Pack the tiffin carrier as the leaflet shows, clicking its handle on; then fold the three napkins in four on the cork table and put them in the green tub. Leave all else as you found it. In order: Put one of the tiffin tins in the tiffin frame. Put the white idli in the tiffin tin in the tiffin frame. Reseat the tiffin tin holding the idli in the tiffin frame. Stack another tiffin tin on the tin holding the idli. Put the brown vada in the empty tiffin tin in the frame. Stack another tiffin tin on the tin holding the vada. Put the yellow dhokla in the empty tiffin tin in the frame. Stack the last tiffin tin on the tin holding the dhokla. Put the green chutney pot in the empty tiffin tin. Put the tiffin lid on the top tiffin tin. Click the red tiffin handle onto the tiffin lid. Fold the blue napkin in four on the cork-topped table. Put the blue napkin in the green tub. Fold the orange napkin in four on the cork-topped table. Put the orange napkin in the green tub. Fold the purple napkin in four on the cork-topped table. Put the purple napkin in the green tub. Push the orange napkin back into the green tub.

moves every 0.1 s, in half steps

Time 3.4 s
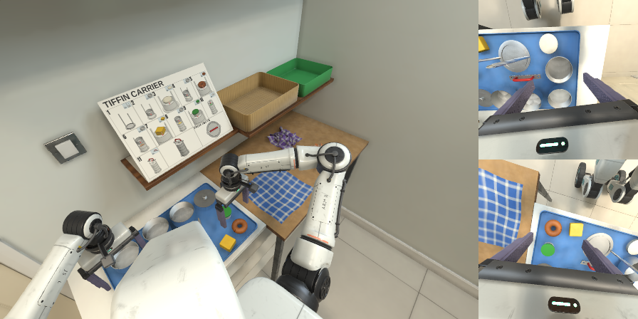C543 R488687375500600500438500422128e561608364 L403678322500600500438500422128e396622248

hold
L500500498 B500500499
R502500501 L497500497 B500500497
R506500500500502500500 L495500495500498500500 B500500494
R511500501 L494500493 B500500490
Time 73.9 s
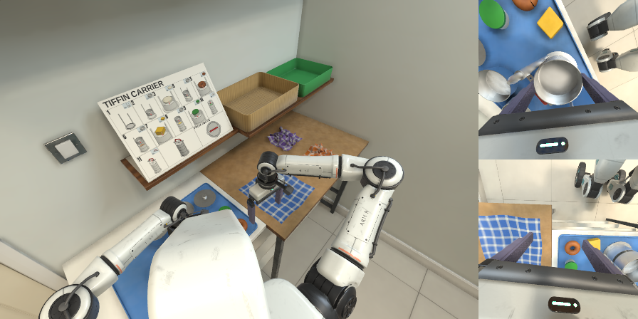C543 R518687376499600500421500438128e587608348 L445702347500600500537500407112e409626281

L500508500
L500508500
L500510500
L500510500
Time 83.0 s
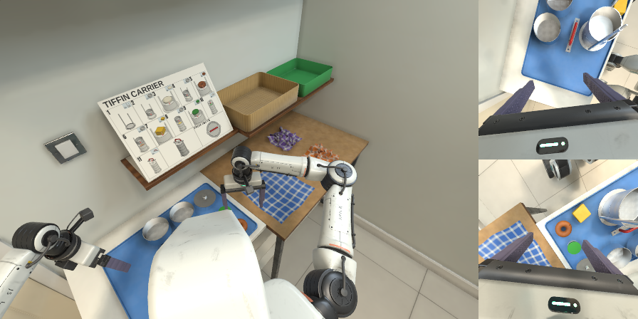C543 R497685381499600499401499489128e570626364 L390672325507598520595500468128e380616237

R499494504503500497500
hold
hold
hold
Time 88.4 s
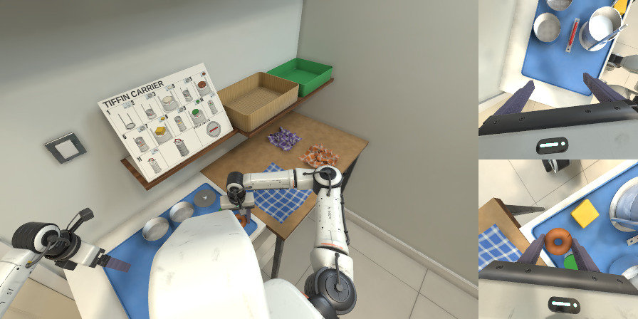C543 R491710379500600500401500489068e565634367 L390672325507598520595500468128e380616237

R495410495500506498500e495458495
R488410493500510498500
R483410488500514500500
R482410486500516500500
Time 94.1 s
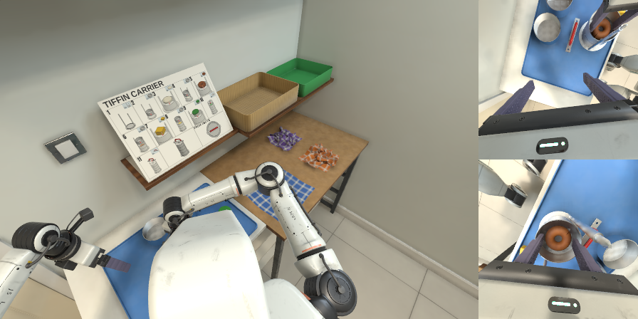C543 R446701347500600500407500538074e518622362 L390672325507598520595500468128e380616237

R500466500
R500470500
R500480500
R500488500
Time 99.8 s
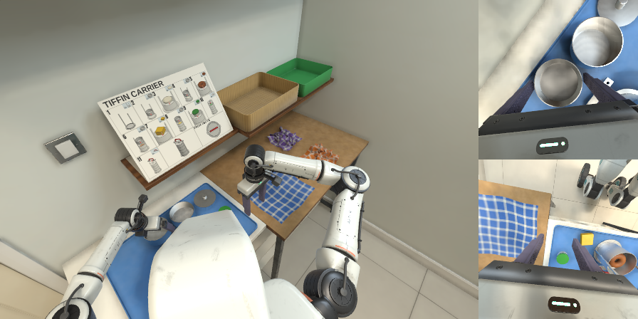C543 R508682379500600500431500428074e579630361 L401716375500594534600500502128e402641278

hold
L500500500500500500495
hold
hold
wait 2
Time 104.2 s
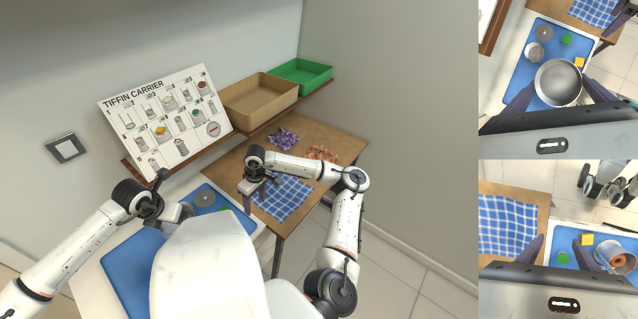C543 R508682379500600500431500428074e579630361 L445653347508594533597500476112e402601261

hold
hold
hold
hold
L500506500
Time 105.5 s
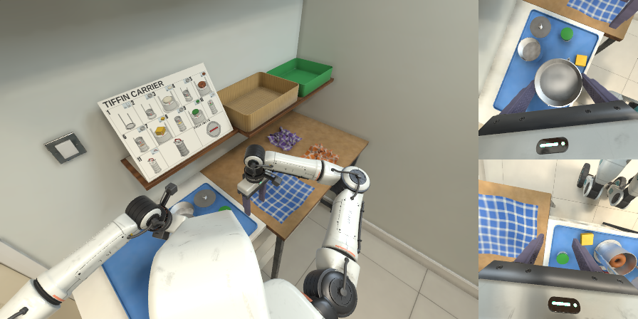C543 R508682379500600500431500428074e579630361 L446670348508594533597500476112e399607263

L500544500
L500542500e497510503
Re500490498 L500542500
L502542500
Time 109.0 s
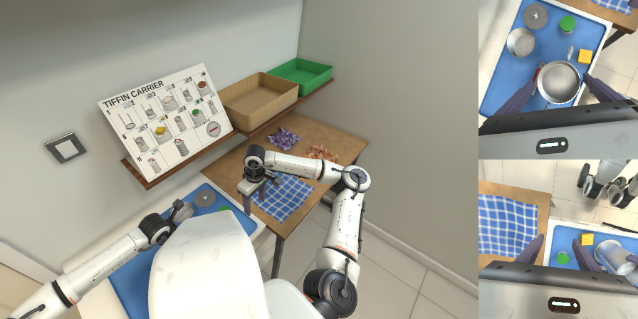C543 R508682379500600500431500428074e579628361 L446685348508594533597500476128e397613265

L500414500
L500412500
L495422495498504500500
L488436486498508500500
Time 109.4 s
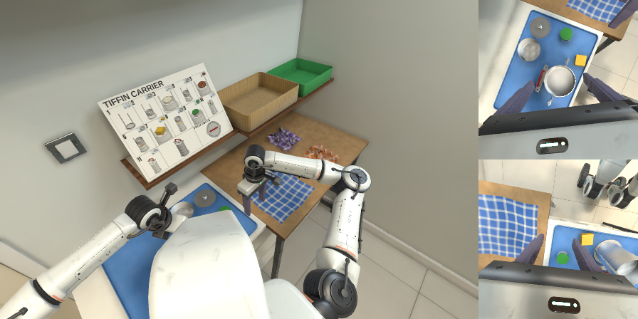C543 R508682379500600500431500428074e579628361 L446666347509594533597500475128e399606262

L477462475497518503500e490488478
L468484465493526504500
L465496459493530504500
L463500458493532504500
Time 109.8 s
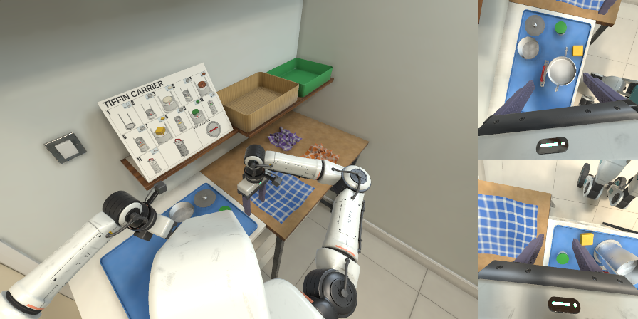C543 R508682379500600500431500428074e579629361 L439661340512595527591501458128e395606257

L462500456491530504500
L462498456491530504500
L463498458493530504500
L463500460493530504500
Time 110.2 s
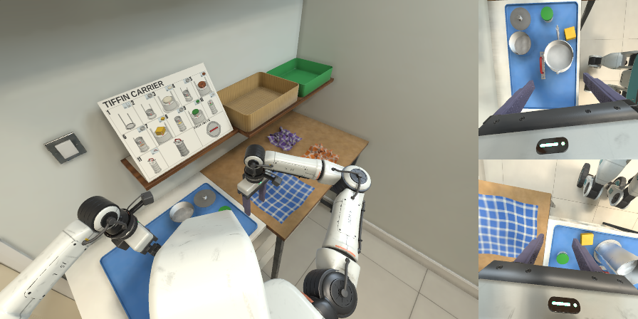C543 R508682379500600500431500428074e579629361 L431660330514597519578501437128e389609251

L469504467493530506500
L475504473497530505500
L476504477497532505500
L476506477498532507500
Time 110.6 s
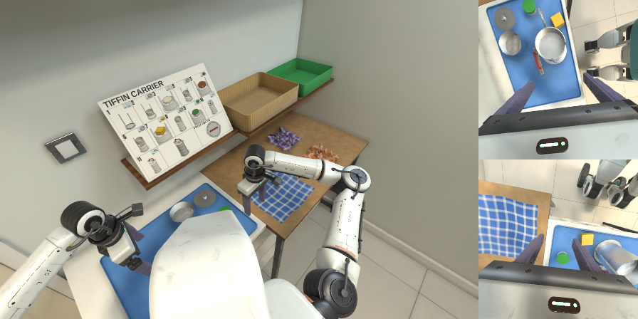C543 R508682379500600500431500428074e579629361 L424661324514598512560501420128e386612248

L478506479500530506500
L478506479500530506500e493502487
L478506479498530507500e495500489
L478506479498530507500
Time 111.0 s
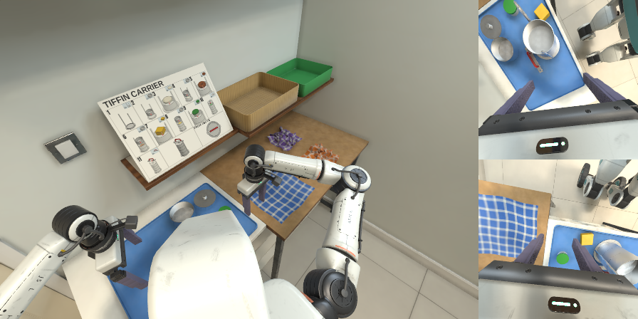C543 R508682379500600500431500428074e579628361 L419662319512599509540503408128e385613245

L476506479499532504500
L476506479499532504500
L478506479498530507500
L478506479498530507500
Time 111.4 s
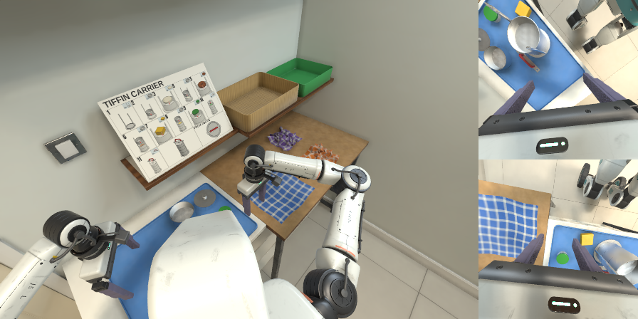C543 R508682379500600500431500428074e579628361 L414664314509599505516503401128e383615242

L478506479500530506500
L476506479500530506500
L476506479497532505500
L477506481497532505500
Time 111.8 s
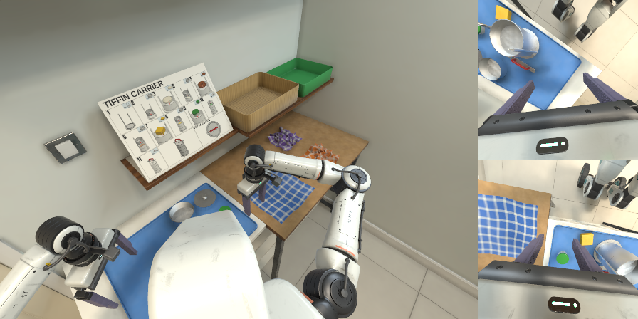C543 R508682379500600500431500428074e579628361 L409665309506600502492503400128e381617239

L476504479500530506500
L478504479500530506500
L479506481499528504500
L482506484497524505500e497498486
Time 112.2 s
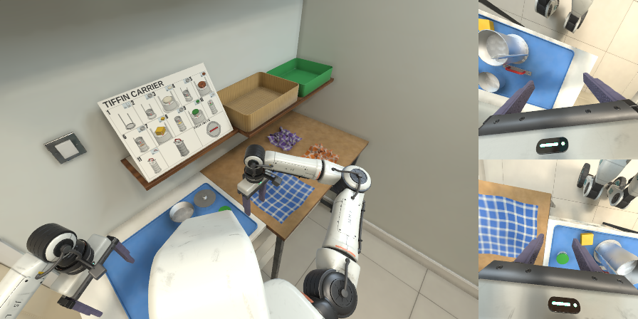C543 R508682379500600500431500428074e579628361 L404666305502600501469502405128e379619236

L487502489499518504500
L492500494500512502500
hold
hold
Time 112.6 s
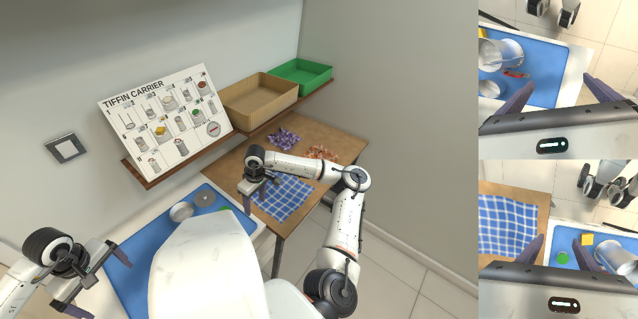C543 R508682379500600500431500428074e579628361 L402667303501600500459501409128e379618234

hold
R492504494500498500500
R481510488500494500500
R468516481500492500500
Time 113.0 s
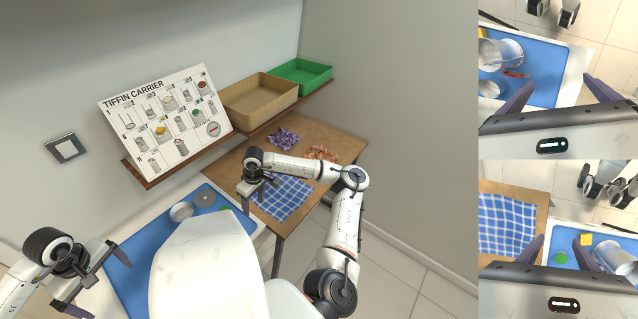C543 R506683377500600500432500427074e578628361 L402667303500600500460500409128e379618234

R460522473500490500500
R455524470500488500500
R451526469500488500497
R451526469500488502496
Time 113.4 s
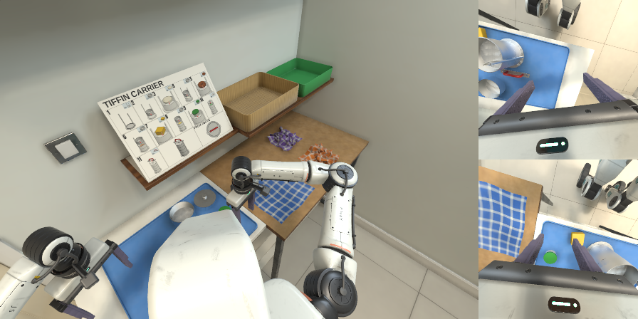C543 R496688371501600500438500421074e570628365 L402667303500600500460500409128e379618234

R453526468500488502500
R453528470500488500500
R456532474498488500500
R464540478
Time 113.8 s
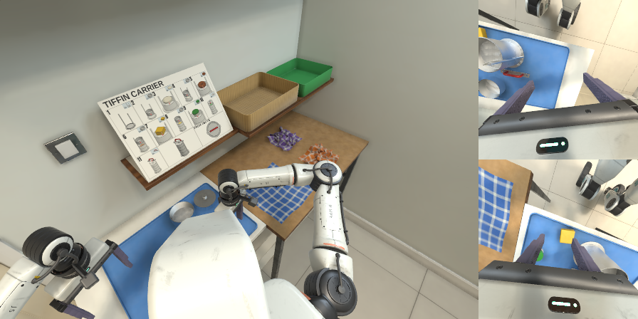C543 R486695364501600500446500416070e560629367 L402667303500600500460500409128e379618234

R470548481500498502500
R475554484e472510505
R478556487
R484558492500500500503
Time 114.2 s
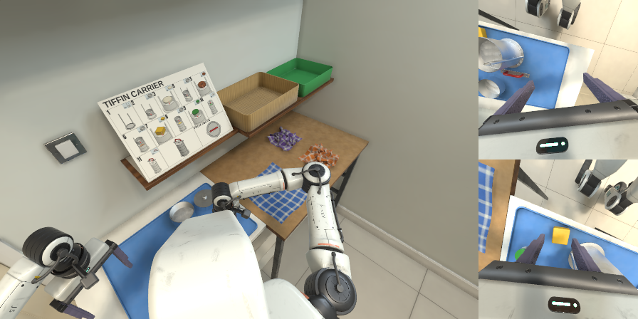C543 R480706361500600500447500415070e554632369 L402667303500600500460500409128e379618234

R490560494 L500500500
R495556497
R500550498
R500536500
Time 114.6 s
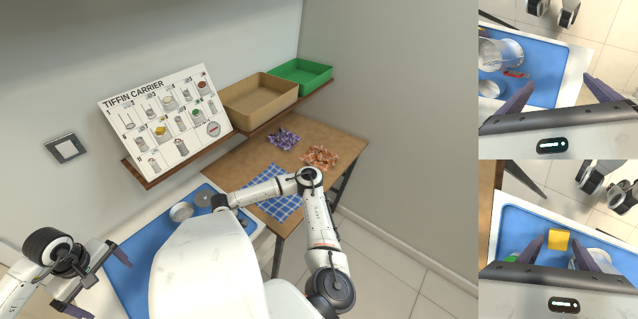C543 R478719360501600500447500415073e551637370 L402667303500600500460500409128e379618234

R500522502
R500512500
R500504500
hold
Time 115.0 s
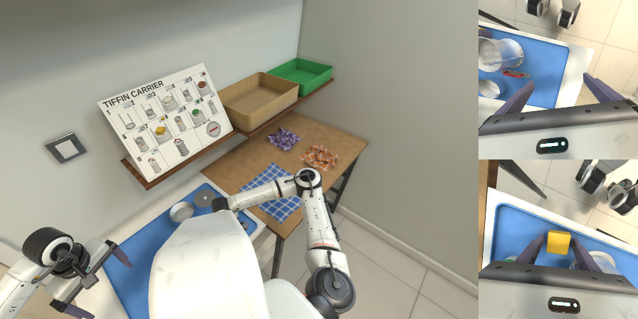C543 R478722360500600500447500415073e551639370 L402667303500600500460500409128e379618234

hold
R500498500500500500497
R500498500500500500496
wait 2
R500500500500500500497
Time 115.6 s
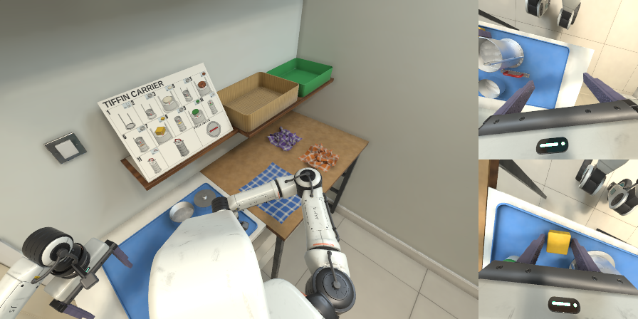C543 R478722360500600500447500415069e551639370 L402667303500600500460500409128e379618234

hold
R500500500500500500497
hold
R500500500500500500497
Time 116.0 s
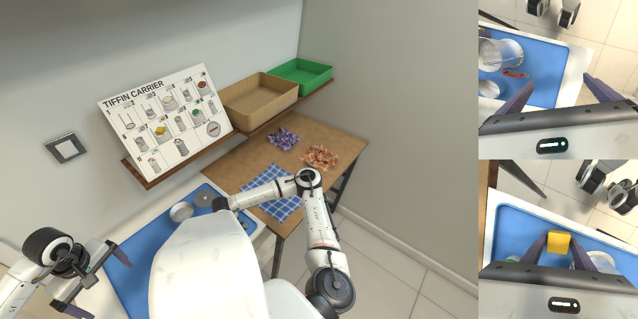C543 R478722360500600500447500415063e551639370 L402667303500600500460500409128e379618234

hold
R500500500500500500497
hold
R500500500500500500497
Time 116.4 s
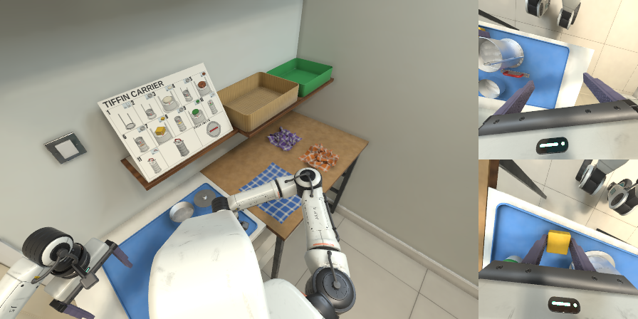C543 R478722360500600500447500415057e551639370 L402667303500600500460500409128e379618234

hold
R500500500500500500497
hold
R500500500500500500497
hold
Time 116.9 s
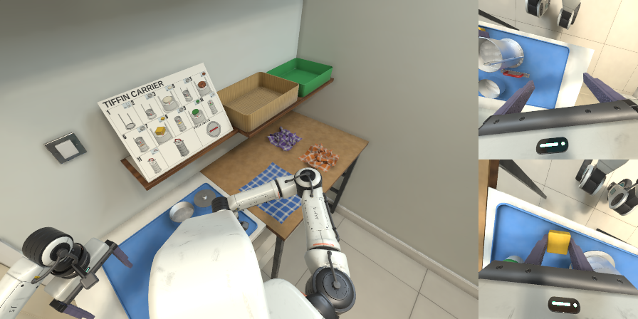C543 R478722360500600500447500415050e551639370 L402667303500600500460500409128e379618234

hold
hold
R500486500
R500466500
R500442500
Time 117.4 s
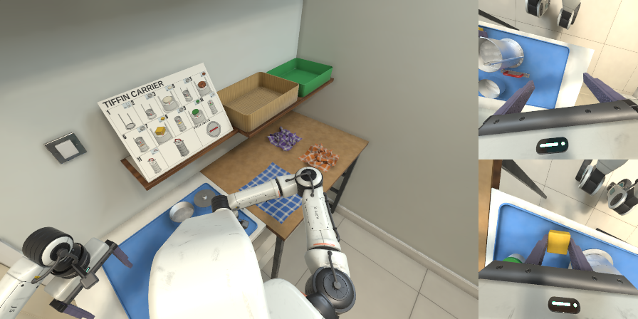C543 R478718360500600500447500415050e552637370 L402667303500600500460500409128e379618234

R500426500
R500414500e509460496
R500410500e507458494
R500410500e502460493
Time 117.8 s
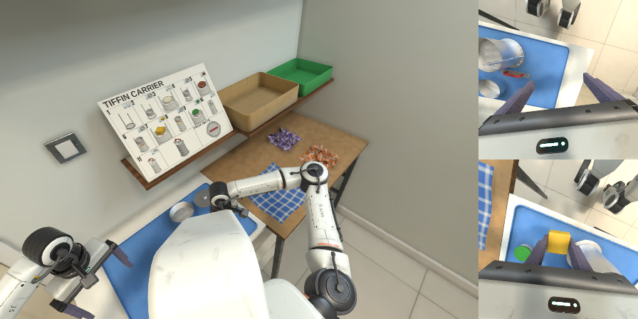C543 R478700360500600500447500415050e553629369 L402667303500600500460500409128e379618234

R500412500
R500412498500508500500
R498412499500516500500
R498412499500524498500
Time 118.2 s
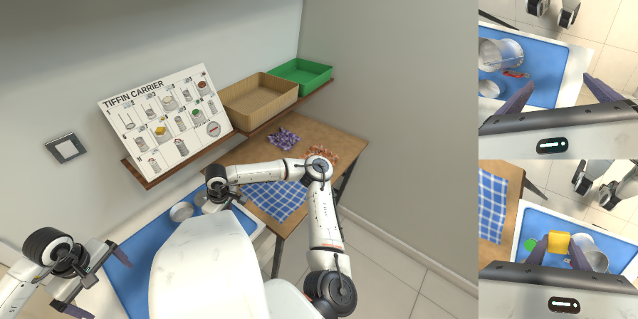C543 R478680360500600500442500418050e553622367 L402667303500600500460500409128e379618234

R498414499500530498500e491458488
R495422495500532500500e488458486
R488434495500532500500e484464487
R477460491500530500500
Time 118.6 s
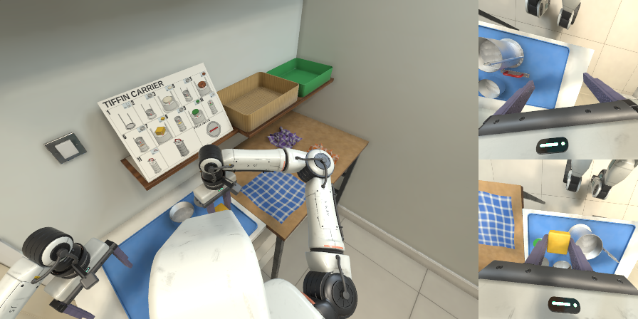C543 R477663359500600500424500435050e550613364 L402667303500600500460500409128e379618234

R468484487500530500500
R463496484500532500500
R461500485500532500500
R459502485500530500500
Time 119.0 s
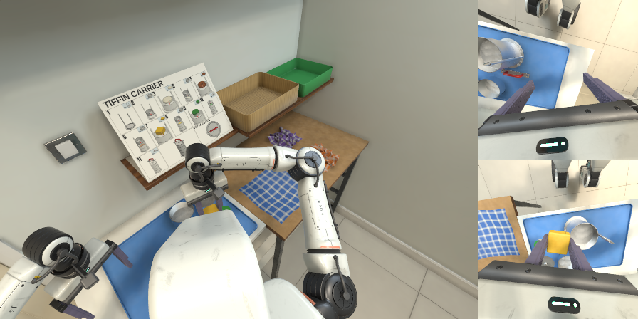C543 R469660356500600500411500455050e542609363 L402667303500600500460500409128e379618234

R459500483500530502500
R459500483500530502500
R461500485500530500500
R461500485500532500500
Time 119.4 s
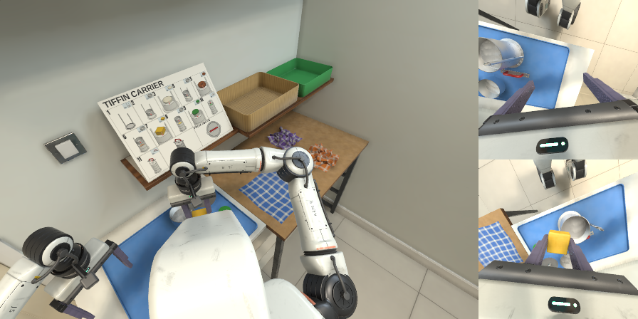C543 R460661352500600500403500477050e533607361 L402667303500600500460500409128e379618234

R459500483500532502500e465484484
R459500483500530502500
R461500485500530500500
R464506486500532500500
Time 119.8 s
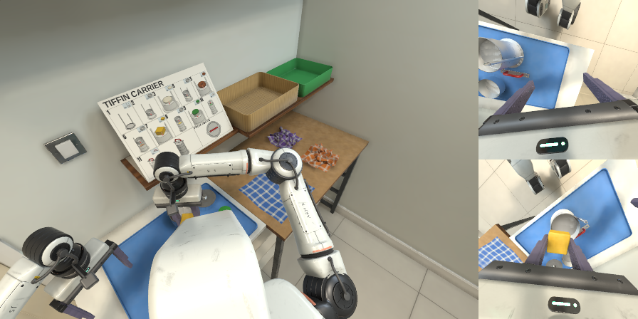C543 R451661349500600500400500501050e524605357 L402667303500600500460500409128e379618234

R468516487500530502500
R479540491500518502500
R489566497
R496574499
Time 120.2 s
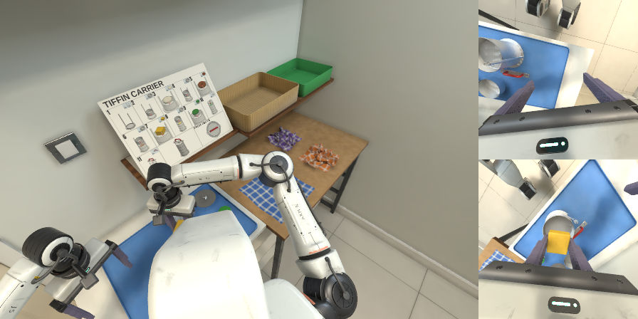C543 R446669347500600500401500516050e520608357 L402667303500600500460500409128e379618234

R500570500
R502552500e500516508
R502532500
R500514498
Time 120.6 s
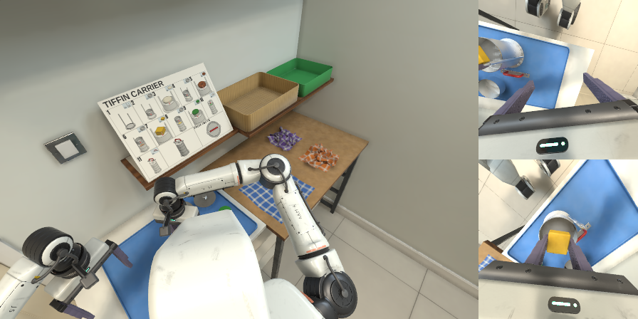C543 R446681347500600500401500516050e520612359 L402667303500600500460500409128e379618234

hold
hold
hold
R500506500
R500514502
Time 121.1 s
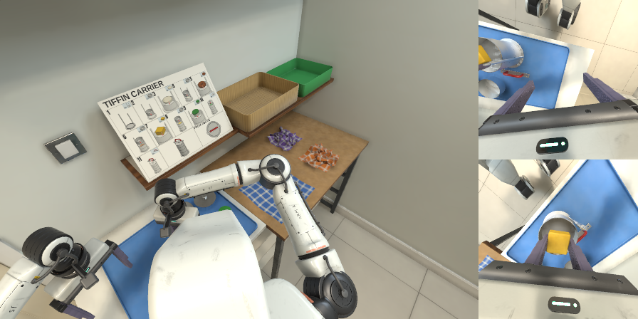C543 R446682347500600500401500516050e520612359 L402667303500600500460500409128e379618234

R500524502
R500532500
R500538498
R500538500
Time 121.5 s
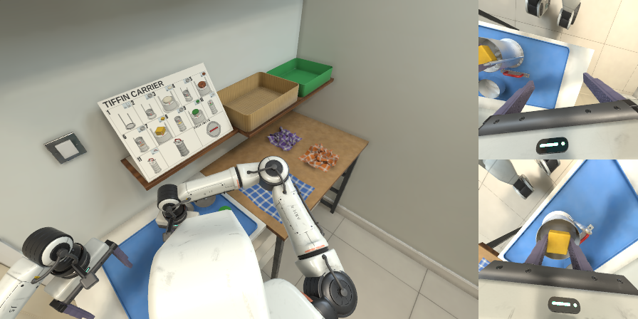C543 R446689347500600500401500516050e519615360 L402667303500600500460500409128e379618234

R500536502
R500532500
R500522500
R500514500
